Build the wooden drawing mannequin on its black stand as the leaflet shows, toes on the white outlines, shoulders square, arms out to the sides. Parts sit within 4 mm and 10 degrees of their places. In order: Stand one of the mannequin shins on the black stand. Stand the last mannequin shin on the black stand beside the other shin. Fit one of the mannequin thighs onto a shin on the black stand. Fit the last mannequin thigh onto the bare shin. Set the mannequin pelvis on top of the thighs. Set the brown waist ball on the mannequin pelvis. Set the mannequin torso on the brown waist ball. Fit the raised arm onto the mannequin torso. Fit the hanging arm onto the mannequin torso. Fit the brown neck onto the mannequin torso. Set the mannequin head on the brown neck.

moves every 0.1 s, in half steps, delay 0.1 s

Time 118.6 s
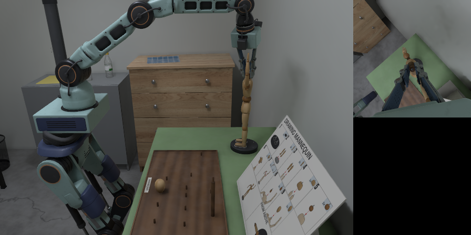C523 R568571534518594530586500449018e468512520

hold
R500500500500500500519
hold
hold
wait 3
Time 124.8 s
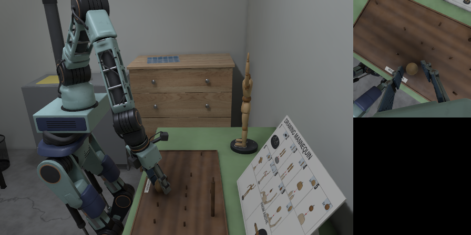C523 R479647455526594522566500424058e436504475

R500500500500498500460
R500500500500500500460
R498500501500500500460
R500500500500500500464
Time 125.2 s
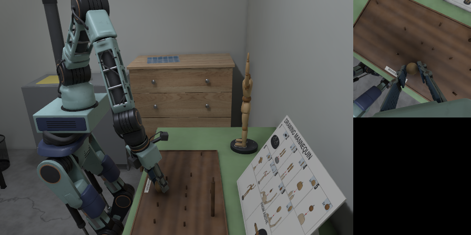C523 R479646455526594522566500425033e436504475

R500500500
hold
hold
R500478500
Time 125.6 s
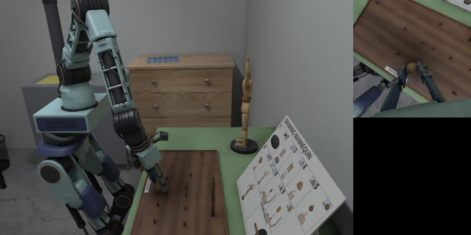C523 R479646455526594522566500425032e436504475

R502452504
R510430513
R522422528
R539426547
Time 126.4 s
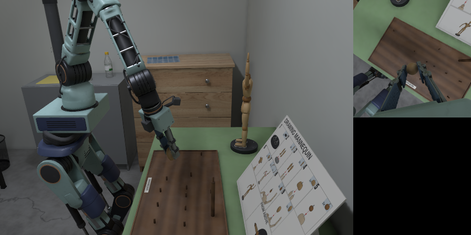C523 R492621471526594522567499425032e433489495

R559438571502498499500
R558438571
R557436570
R557438570
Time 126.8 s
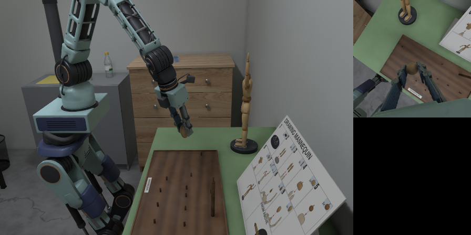C523 R504607487525594522567499426032e431484507

R559438571
R559438569499498498500
R556438568
R559436569
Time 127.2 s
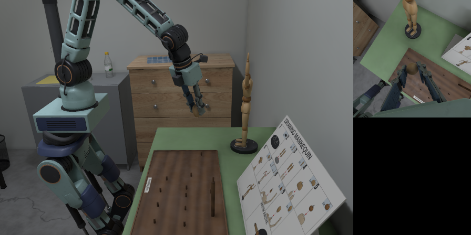C523 R516593502526594522568499426032e430481515

R561436570
R565438564502498499500e520506527
R569438558
R573438552
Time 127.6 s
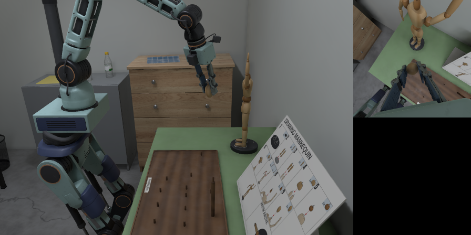C523 R530579517526594523568499427032e432481521

R578438543499498498500
R585436538
R585440534
R588440531
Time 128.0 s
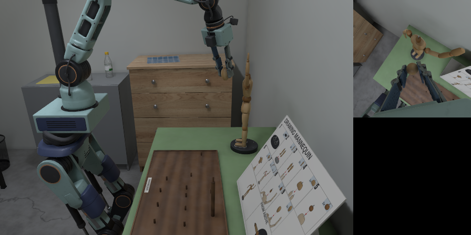C523 R547566527525594523569499428032e441486524

R589442528
R578452522
R563468517501498497500
R541492511
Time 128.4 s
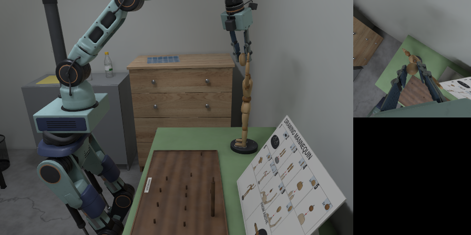C523 R564554533525594523569499428032e458498525

R522514506
R507516501
hold
hold
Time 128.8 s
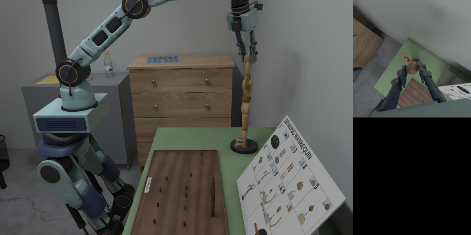C523 R568556534526594523570499429032e464505525

hold
hold
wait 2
R502514499
R502526499498500501500
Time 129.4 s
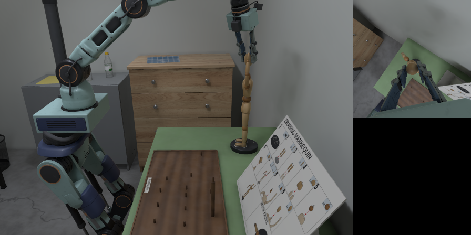C523 R568556534526594523570498429032e463505525

R502526499
R498518501
R498510501
hold
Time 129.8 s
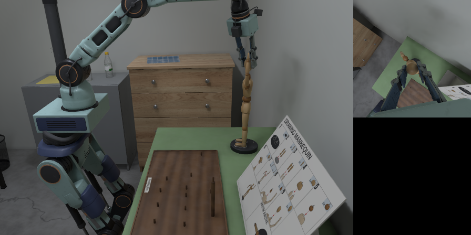C523 R568561534526594523570498428032e463504525

hold
hold
hold
R500506500
R500510500
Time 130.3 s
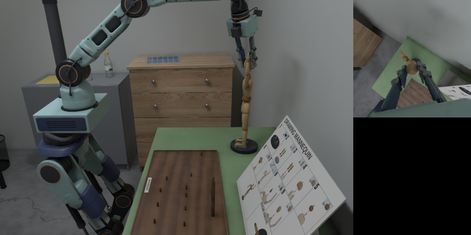C523 R568561534526594523570498429032e463504526

R500512500
R500512500
hold
hold
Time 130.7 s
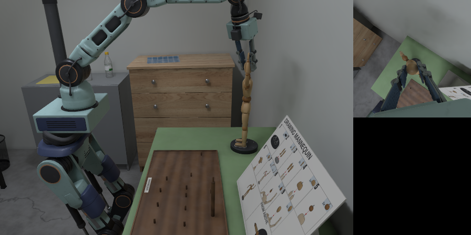C523 R568564534526594523570498429032e463504526

hold
R500500500500500500519
hold
hold
hold
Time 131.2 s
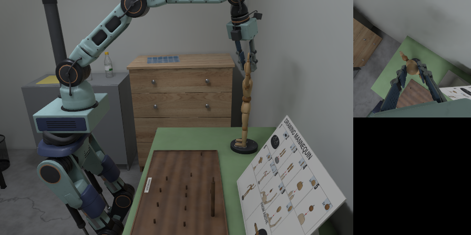C523 R568564534526594523570498429039e463504526

hold
hold
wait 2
R494482496
R488462492500500500506
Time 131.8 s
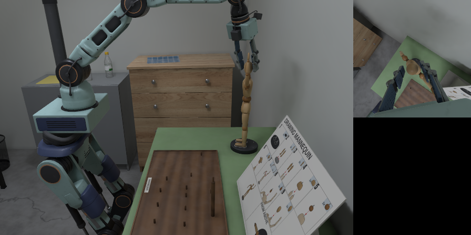C523 R568564534525594523570498429051e463504526

R482444488
R476438488500500500514
R455440490
R431448496500500500516
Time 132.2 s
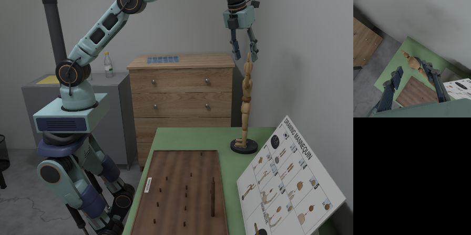C523 R563552531526594523570498428068e460501525

R415464503
R409482510500500500513
R417494513
R431498511499500503505
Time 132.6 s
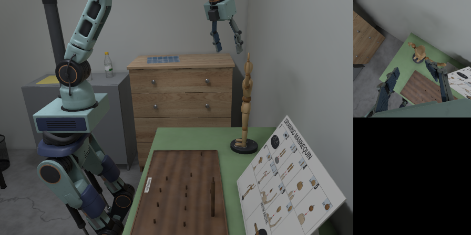C523 R545546532527594523570497428086e442486526

R451500507
R467500505
R484500502
hold
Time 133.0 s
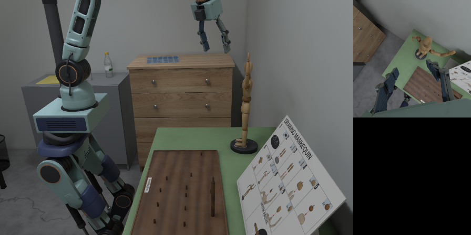C523 R536545533526594522570498428090e430480527

hold
hold
hold
hold
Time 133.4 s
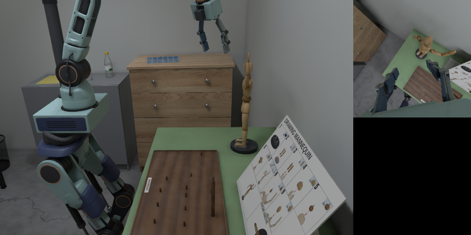C523 R536545533526594522570498428090e430480527

hold
hold
hold
hold
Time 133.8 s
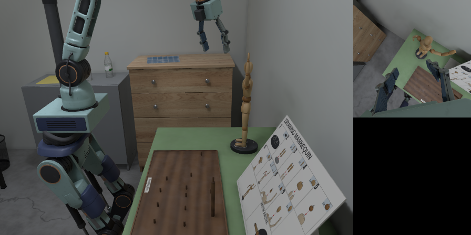C523 R536545533526594522570498428090e430480527

hold
hold
hold
hold
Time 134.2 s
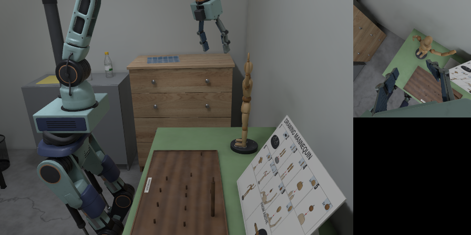C523 R536545533526594522570498428090e430480527

done
